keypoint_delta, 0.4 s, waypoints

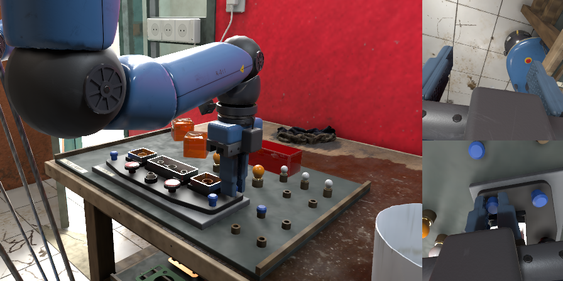R 47 271 586, 0 100 0, -68 0 -73, 15. L -429 175 1002, 0 100 0, 79 0 -61, 94. Base. Camera 320, 1 30 95, 100 -3 0

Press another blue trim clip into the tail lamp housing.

R501501500510500512490501490 L501500501500499499500499499 B500500500
